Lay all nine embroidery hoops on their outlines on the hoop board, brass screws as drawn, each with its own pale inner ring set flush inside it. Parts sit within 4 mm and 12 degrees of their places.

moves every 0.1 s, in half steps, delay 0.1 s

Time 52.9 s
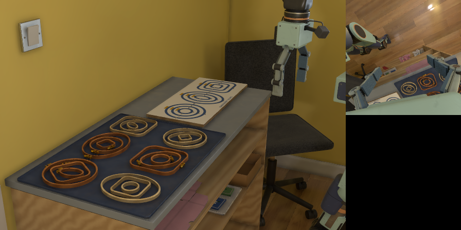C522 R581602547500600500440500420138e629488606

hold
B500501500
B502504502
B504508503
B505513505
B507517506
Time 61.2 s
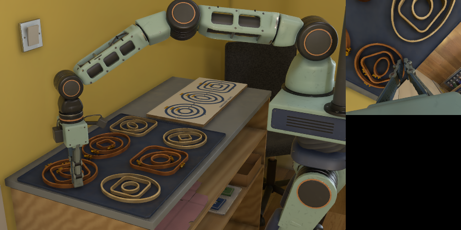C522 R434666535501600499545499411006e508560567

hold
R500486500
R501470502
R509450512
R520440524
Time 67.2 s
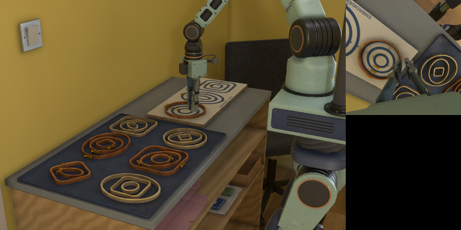C522 R517653649500600500543500410016e574519632

R446486416498506501500
R445494412498506501500
R446498414499504498500
R445500412499506498500
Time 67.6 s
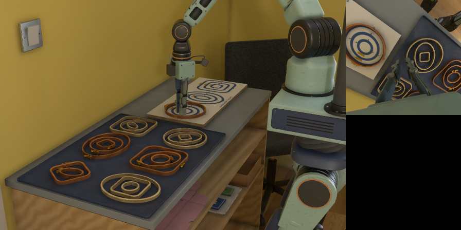C522 R506652631500600500539499408016e563515625

R443500413500506500500
R445500412499504503500
R443502413498504501500e451506467
R446504416498506501500e449512468
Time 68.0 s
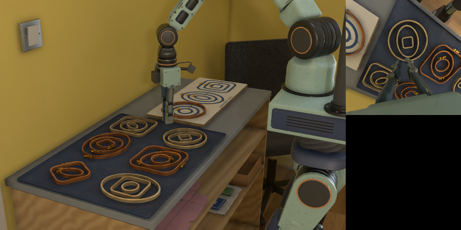C522 R494652612500600500536499407016e551516617

R450514420500506500500e449516468
R457522431e450520470
R469532452500502500500
R480536469
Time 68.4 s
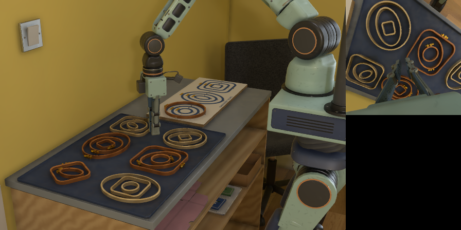C522 R484656597501600500533500405016e540520610

R492530484499502503500
R495520493
R500510500
hold
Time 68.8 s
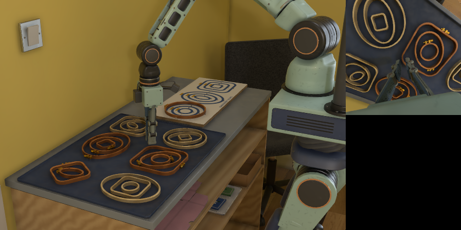C522 R483661595500600499532499405016e537523609

hold
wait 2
R500508500500498500500
R503516501500496500500
R503518501
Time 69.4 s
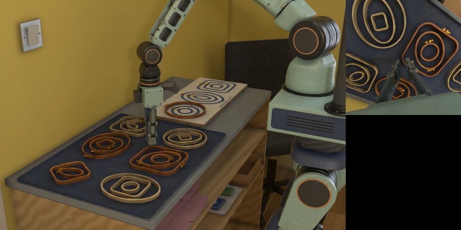C522 R483662595500600499533499406016e536524610

R501516502
R498514501
R500512500
hold
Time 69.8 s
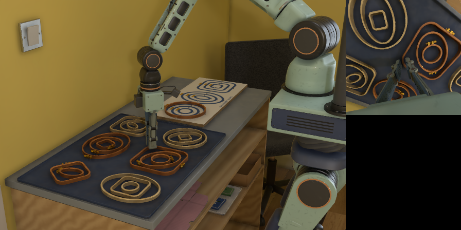C522 R483666595500600499533499406016e535526610

hold
hold
R500500500500500500484
hold
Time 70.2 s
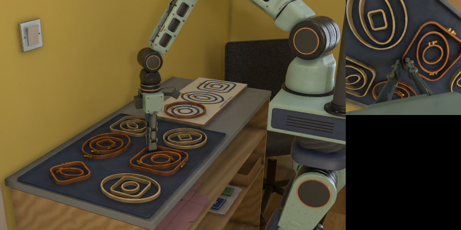C522 R484666595500600499533499406016e535526610

hold
hold
hold
hold
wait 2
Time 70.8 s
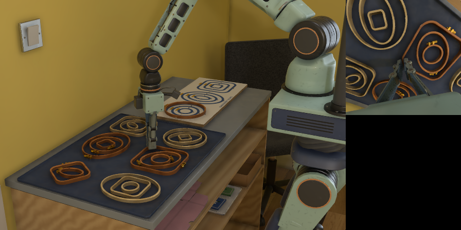C522 R484666595500600499533499406007e535526610

R500486500
R501468502500502500500
R504446511500508500500
R513436523500514500500
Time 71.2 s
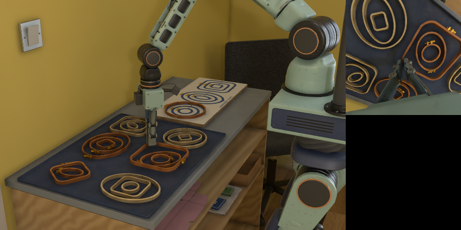C522 R484660596500600500531500405007e538521609

R522448536499524498500
R527470549499534498500
R530488557499538498500
R532496556500538500500
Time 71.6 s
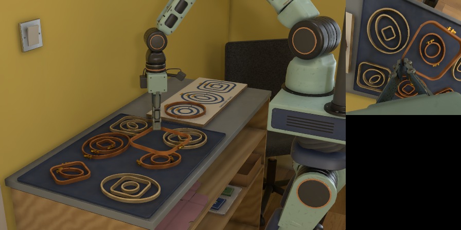C522 R489652606500600499509499400007e546515611

R531498554500538500500e527494520
R532500556500538500500
R530500557499538498500
R530500555499538498500
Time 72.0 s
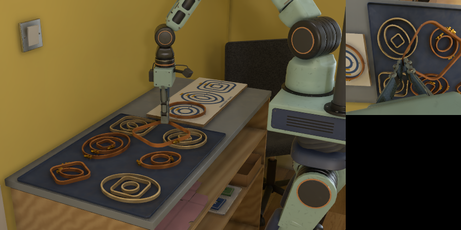C522 R496652618500600499480499402007e552513615

R530500555500538500500
R532500556502538499500
R531498554502538499500
R530498555500538500500
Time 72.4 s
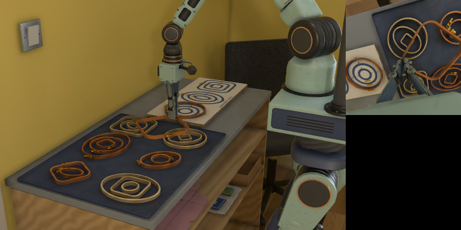C522 R503652630500600499453500412007e556513617

R532500556500538500500
R532502556500538500500
R531500554500538500500
R531500554500536500500
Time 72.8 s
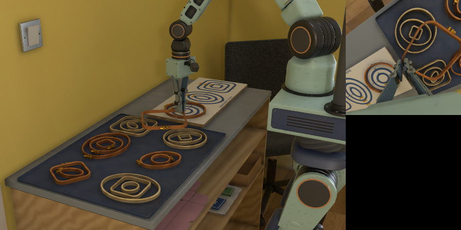C522 R509652642500600499430499429007e560513620

R532500556502538499500
R531500554502538499500
R530500557500538500500e518508519
R531500554500538500500e519510521
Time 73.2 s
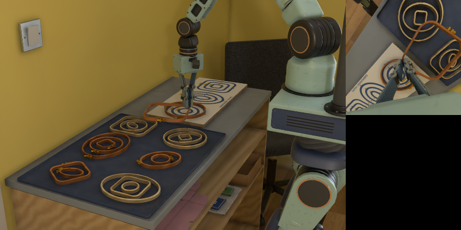C522 R516652654500600499412500452007e563514624

R532500556500538500500
R531500554500538500500
R530500557502538499500
R530500557502538499500
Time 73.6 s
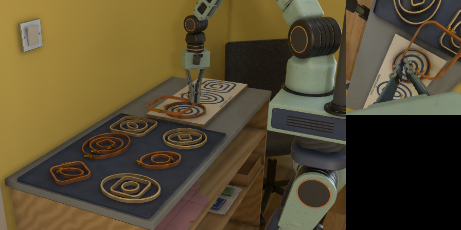C522 R523652666500600499402500479007e566516627

R530500555500536500500
R531500554500536500500
R531500554502538499500
R532498556502538499500
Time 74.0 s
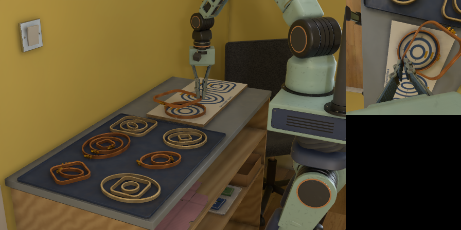C522 R529652678500600499400500507007e568519631

R531500554500538500500
R531500554500538500500
R530500555502538499500
R530500555502538499500
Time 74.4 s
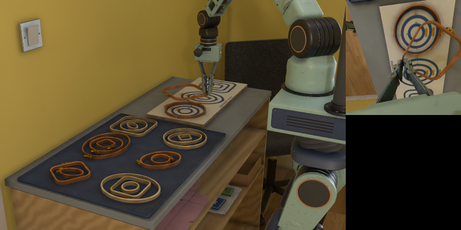C522 R536652690500600499406501535007e569524634

R532500556502538499500e514524520
R531500554500536500500
R532500556503536501500
R530500557503538501500
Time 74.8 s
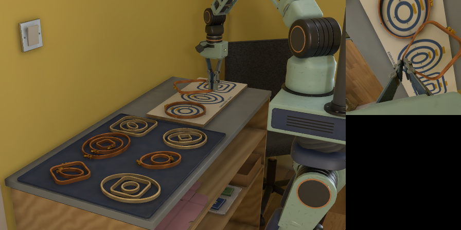C522 R543652703500600499420501560007e572529639

R531500554502538499500
R530500555502538499500
R530500555500538500500
R531500554500538500500
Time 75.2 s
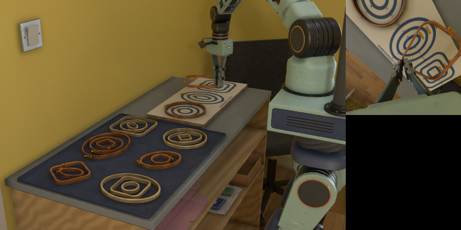C522 R549651714500600499441501580007e573538643

R531504552502536499500
R527508548503532501500
R523514543503528501500
R519518533502522499500
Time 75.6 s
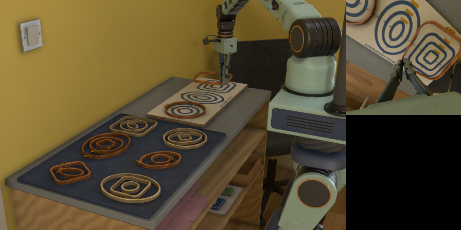C522 R555653725500600499462501593007e575548648

R510522520502514499500
R504522509
R502514506
R501504502500500500500
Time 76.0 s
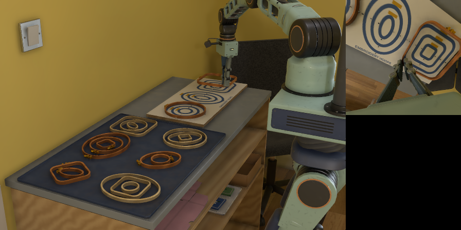C522 R557657728500600499468501595007e575554649

hold
hold
R500500500
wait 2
R499512503500502500500
R498522505501502502500
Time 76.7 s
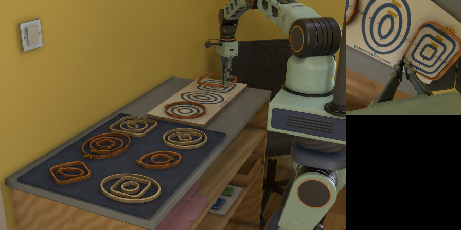C522 R557657728500600499469501595007e575556649

R497524503
R498518501
R500514500502500499500
R500514500
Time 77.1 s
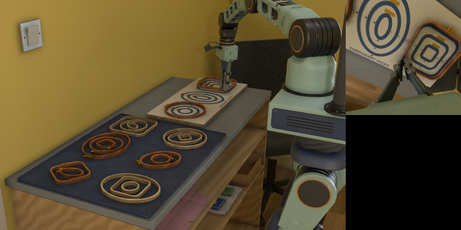C522 R556662729499600500469500595007e575559650

hold
R500502500500500500510
R500500500500500500507
hold
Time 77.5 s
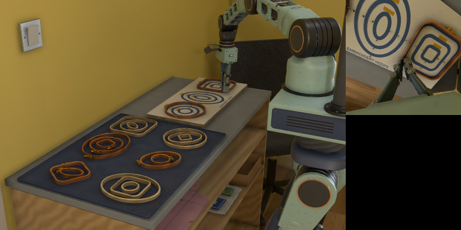C522 R556663729500600500469500595009e575559650

hold
hold
hold
R500486500
R499470496500498500500
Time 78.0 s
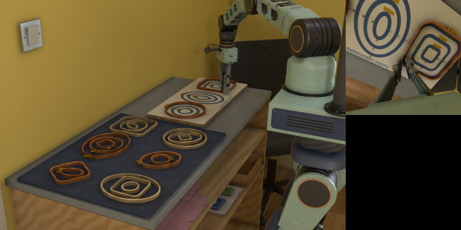C522 R556663728500600500469500595014e575558650

R485456482500492500500
R469450465500486500500
R452458441500476500500
R439474425498468501500
